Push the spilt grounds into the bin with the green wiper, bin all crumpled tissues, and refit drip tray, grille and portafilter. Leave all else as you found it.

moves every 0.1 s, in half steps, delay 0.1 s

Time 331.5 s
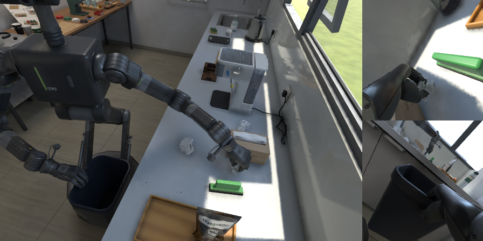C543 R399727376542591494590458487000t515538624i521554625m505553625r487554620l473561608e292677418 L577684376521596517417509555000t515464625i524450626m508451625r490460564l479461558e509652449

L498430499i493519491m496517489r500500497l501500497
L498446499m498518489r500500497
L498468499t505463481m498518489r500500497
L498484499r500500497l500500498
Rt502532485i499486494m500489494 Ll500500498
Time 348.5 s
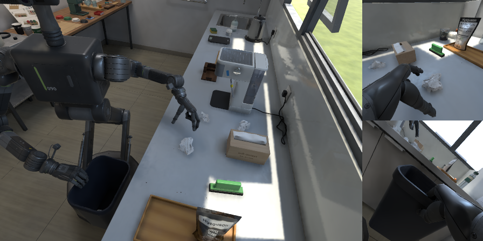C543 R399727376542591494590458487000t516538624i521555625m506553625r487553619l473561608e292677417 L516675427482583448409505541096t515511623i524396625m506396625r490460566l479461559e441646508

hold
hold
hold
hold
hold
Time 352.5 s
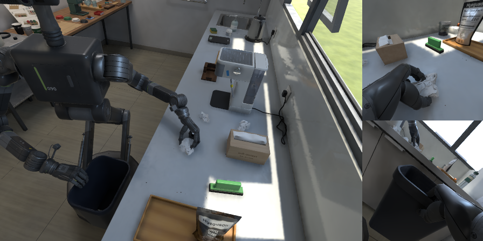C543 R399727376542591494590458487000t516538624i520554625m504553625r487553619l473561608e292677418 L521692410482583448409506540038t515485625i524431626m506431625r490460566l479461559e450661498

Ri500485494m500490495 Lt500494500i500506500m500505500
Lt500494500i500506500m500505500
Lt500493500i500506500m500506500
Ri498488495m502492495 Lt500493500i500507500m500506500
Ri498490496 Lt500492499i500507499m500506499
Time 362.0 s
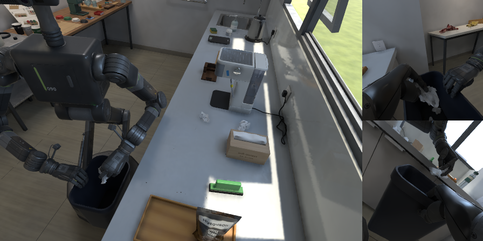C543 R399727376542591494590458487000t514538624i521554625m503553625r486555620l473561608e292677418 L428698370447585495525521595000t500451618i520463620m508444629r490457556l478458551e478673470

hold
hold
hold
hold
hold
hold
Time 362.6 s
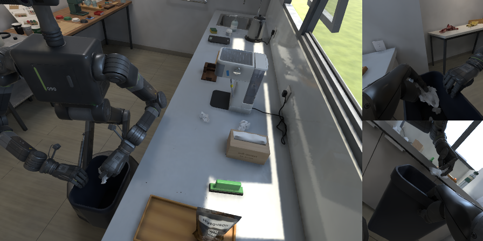C543 R399727376542591494590458487000t514538624i521554625m503553625r486555620l473561608e292677418 L428698370447585495525521595000t500451618i520463620m508444629r490457556l478458551e478673470

Lt517484494i500499500m497520488r500500501l500500501
Lt515513507i506473509m499493498r500500503l501502503
Lt510545508i505446508m499468499r500502508l501502507
Lt510552504i505445503m500458496r500502506l501502507
Lt509548497i498460496m499462495r500501503l500501505
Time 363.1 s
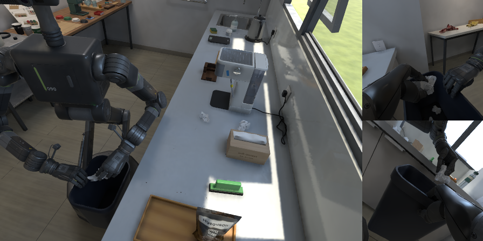C543 R399727376542591494590458487000t514538624i521554625m503553625r486555620l473561608e292677418 L428698370447585495525521595055t510487627i526417629m507417629r490459562l479460557e478673470

Lt506522496i497482496m499481496r500500502
Rm502489493r501497499 Lt503506499m500495499r500500502l500500502
Li500495498
Lr500500502
hold
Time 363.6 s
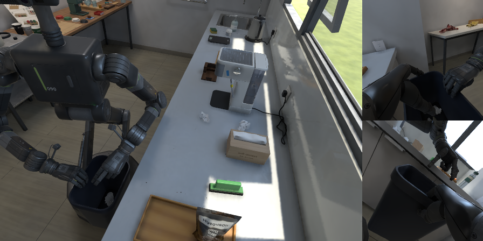C543 R399727376542591494590458487000t515538624i521554625m504553625r487555620l473561608e292677418 L428698370447585495525521595092t515508624i523403627m506398626r490459565l478461560e478673470

Li501496499
hold
hold
hold
L502494497
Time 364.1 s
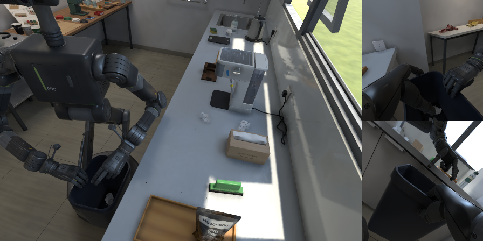C543 R399727376542591494590458487000t515538624i521554625m504553625r487555620l473561608e292677418 L428698370447585495525521595094t515508624i524399626m506398626r490459565l479461560e478673470

L505488496
L512470495e509498492
L523448492e522494485
L539438485e536488477
L553436480500498500500
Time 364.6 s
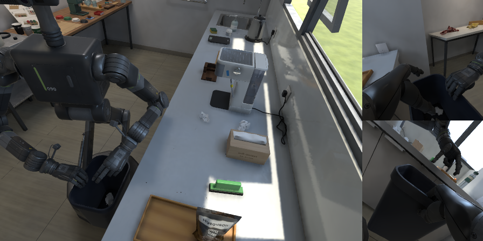C543 R399727376542591494590458487000t515538624i521554625m504553625r487555620l473561608e292677418 L434688368447585495525521595094t515508624i524399626m506398626r490459565l479461560e483671466

L567448488502490501500
L582464506505482503500
L589478526507476504500e496474555
L593488542507470504500
L594490554507466504500
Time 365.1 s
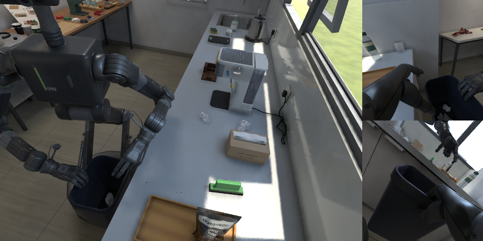C543 R399727376542591494590458487000t515538624i521554625m504553625r487555620l473561608e292677418 L457679372447584489506517598094t515508624i524399626m506398626r490459565l479461560e486664475

L589488558508466507500
L582486559508466507500
L575484557509466505500
L568480558509464505500
L563478555509466505500e448494535
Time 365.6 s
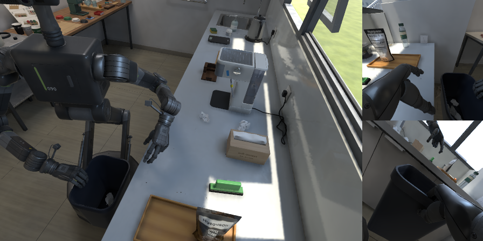C543 R399727376542591494590458487000t515538624i521554625m504553625r487555620l473561608e292677418 L477675386447582478476511597094t515508624i524399626m506398626r490459565l479461560e477658491

L564480553509466505500e450508519
Rm500489494r500497498 L570486552509466505500e463498520
L568492558507466504500
L563496566505466503500
L554500575504466500500e437492526
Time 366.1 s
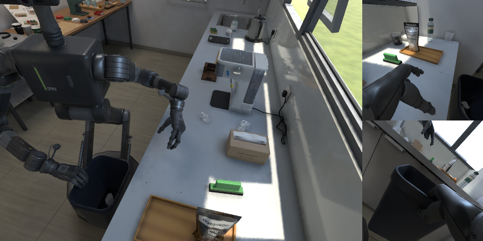C543 R399727376542591494590458487000t514538624i521554625m502553625r487555619l473561608e292677418 L498671404453581465443503582094t515508624i524399626m506398626r490459565l479461560e462654500

Rr501498500 L544502583502466497500e422514508
L540504587501464498500e418512506
L538504586501464498500e430496510
L540502587503466499500e440490512
Rr500496498 L541502588503466499500e449508496
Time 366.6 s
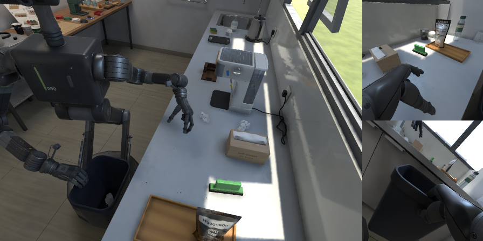C543 R399727376542591494590458487000t514538624i521554625m502553625r487555620l473561608e292677418 L511672427468582453419503559094t515508624i524399626m506398626r490459565l479461560e443655503

L540504587502466497500e458534473
L539504585502466497500e469550457
L538504586503464499500e484554452
Rr501498499 L539504585503464499500e499552449
L541504586502466497500e511550449
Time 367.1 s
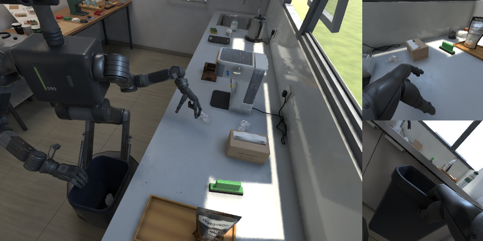C543 R399727376542591494590458487000t514538624i521554625m502553625r487554620l473561608e292677417 L522673452487583446404504529094t515508624i524399626m506398626r490459565l479461560e436667492

L541502586502466497500e525544449
L540504583503466499500e536540449
L537504577503468499500e544536452
L530502561503474499500e538524466
L521500540503482499500e521508487
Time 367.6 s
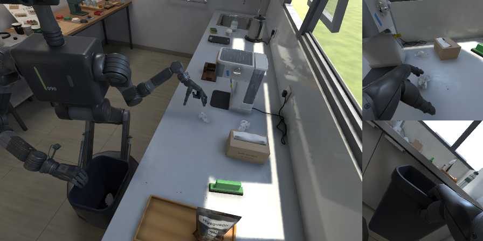C543 R399727376542591494590458487000t514538624i521554625m502553625r487555620l473561608e292677417 L533675474504584446400505499094t515508624i524399626m506398626r490459565l479461560e444677480

L511498520503490499500
L503496506
hold
hold
hold
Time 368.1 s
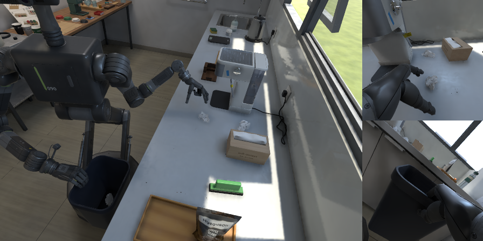C543 R399727376542591494590458487000t514538624i521554625m502553625r487555620l473561608e292677417 L535675477507584447400505495094t515508624i524399626m506398626r490459565l479461560e445677480

hold
L509504492t500497500m500503500
L522514482t500496500i500501500m500504500
L535526472t500496500m500504500
L546536464t500496500m500504500
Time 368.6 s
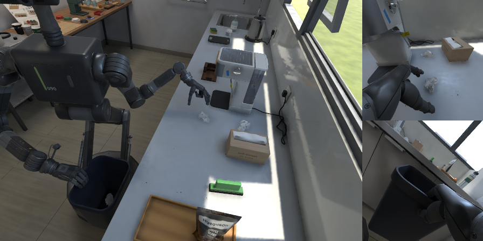C543 R399727376542591494590458487000t514538624i521554625m502553625r487555620l473561608e292677417 L539678473507584447400505495086t515504625i524403627m506402626r490459565l479461560e448678478

L543540465t500496500i500498499m500504500
L534540469499498497500t500496500i500497498m500504500
Rm503488493 L518540476t500496500i500492498m500505500
L507536483500500500500t500496500m500505500e500512477
L502528489t500496500m500505500
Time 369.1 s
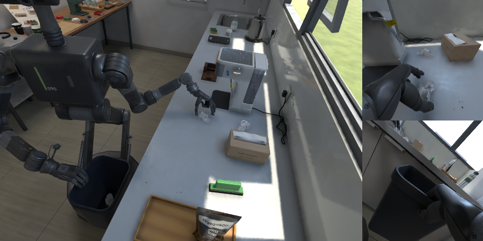C543 R399727376542591494590458487000t515538624i521554625m506553625r487555620l473561608e292677417 L547690466507584446400505495079t515498625i524399626m506409626r490459565l479461560e451681472

Rm499490495 L501518491t500496500m500505500
L499508495t500496500m500505500
Lt500496500m500505500
L498498499m500505500
Lt500497500m500505500
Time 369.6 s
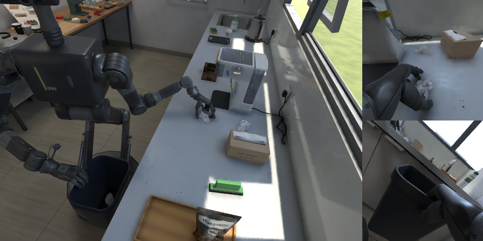C543 R399727376542591494590458487000t515538624i521554625m504553625r487555620l473561608e292677418 L548693465507584446400505495071t515492625i524397625m507415626r490459565l479461560e451681470

Rm501489494 Lt500497500m500505500
Lt500497500m500505500
Lt500497500m500506500
Lt500497500m500506500
Lt500497500m500506500
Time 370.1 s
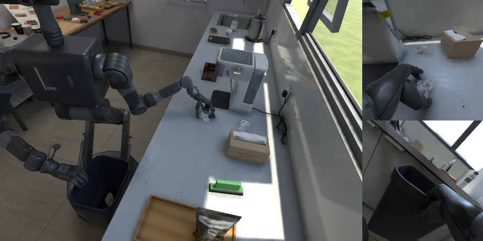C543 R399727376542591494590458487000t515538624i521554625m504553625r487555620l473561608e292677418 L548693465507584446400505495064t515488625i524397625m507422626r490459565l479461560e451681470

Lt500497500m499506500
Lt500497500m499506500
Lm499506500
Lt500497500m500506500
Lm500506500
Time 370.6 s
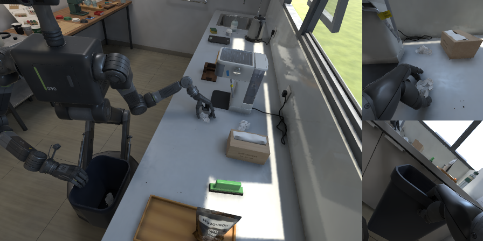C543 R399727376542591494590458487000t515538624i521554625m504553625r487555620l473561608e292677417 L548692465507584446400506495057t515485625i524397625m506428626r490459565l479461560e451681470

Lt500497500m500507499
Lt500497500m500507499
Lm500506500
Lt500497500m500505500
Lt500497500m499505500
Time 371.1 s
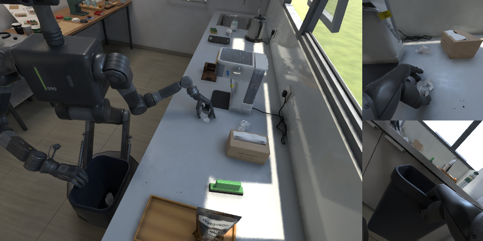C543 R399727376542591494590458487000t515538624i521554625m504553625r487555620l473561608e292677417 L548692466507584446400505495050t515481625i524397625m507436626r490459565l479461560e451681470

Lt500497500m499506500
Rt503531485i499487495 Lt500497500m500506500
Lt500497500m500506500
L497500498t500496500m500507499
L497496498m499507499
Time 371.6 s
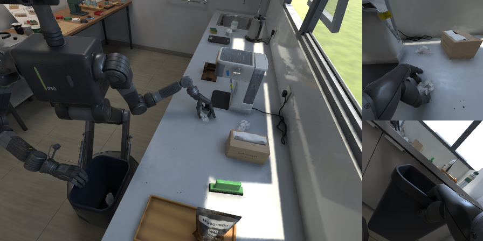C543 R399727376542591494590458487001t515538624i520554625m504553625r487555620l473561608e292677417 L548692466508584446400506495044t515477625i524397625m507441626r490459565l479461560e451681470

L498488496t500496500m500507499
L499474497t500496500m500506500
L500454500t500496500m500506500
L500438500t500495500m500506500
L498428499t499495500
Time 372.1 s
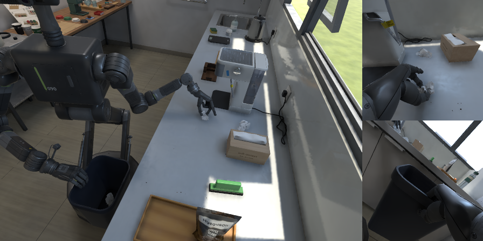C543 R399727376542591494590458487001t515538624i520554625m504553625r487555620l473561608e292677418 L548684465507584447400505495033t516472625i524397625m506451626r490459565l479461560e453680473

L497424498m500503499e526484522
L498436496t499495499
L499456497t500494499
L498478499
hold
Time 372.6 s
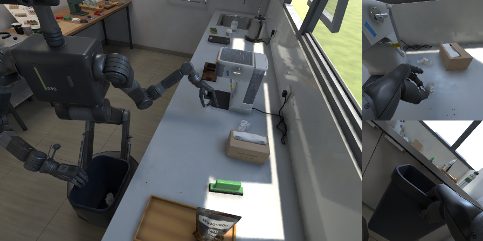C543 R399727376542591494590458487001t515538624i520554625m504553625r487555620l473561608e292677417 L548670465507584447400505495027t515467625i524397625m507452626r490459565l479461560e458676478

Lt500496500
hold
L498498496t500496500
L493492489501504498500t500494499
L487482479499510497500
L475470463499518497500t499494499
